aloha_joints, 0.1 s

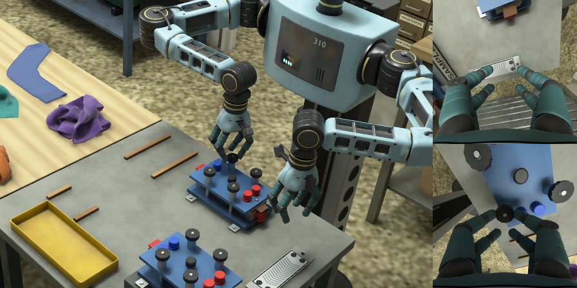R joints 83 29 -91 121 -98 89 -66, 340 -37 111, 0 0 -100, 93 -37 0, 24, tips 19 -20 131, 19 20 131, -19 14 129, -19 -14 129. L joints 84 61 -84 115 -92 92 -143, 432 231 144, 0 0 -100, -96 29 0, 37, tips 19 27 131, 19 -27 131, -19 -27 131, -19 27 131. Torso joints 743. Base. Camera 1442 819 1125, -63 -52 -58, -68 73 9
[1.467, 1.057, -1.470, 2.006, -1.613, 1.599, -2.491, 0.34, 0.019, 0.027, 0.131, 0.019, -0.027, 0.131, -0.019, -0.027, 0.131, -0.019, 0.027, 0.131, 1.446, 0.507, -1.590, 2.116, -1.710, 1.554, -1.148, 0.22, 0.019, -0.020, 0.131, 0.019, 0.020, 0.131, -0.019, 0.014, 0.129, -0.019, -0.014, 0.129, 0.743, 0.000, 0.000, 0.000]

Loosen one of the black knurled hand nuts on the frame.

[1.468, 1.056, -1.469, 2.005, -1.612, 1.600, -2.491, 0.34, 0.019, 0.027, 0.131, 0.019, -0.028, 0.131, -0.019, -0.028, 0.131, -0.019, 0.028, 0.131, 1.474, 0.502, -1.607, 2.072, -1.684, 1.535, -1.832, 0.07, 0.019, -0.006, 0.127, 0.019, 0.002, 0.124, -0.019, 0.002, 0.125, -0.019, -0.002, 0.125, 0.742, 0.000, 0.000, 0.000]
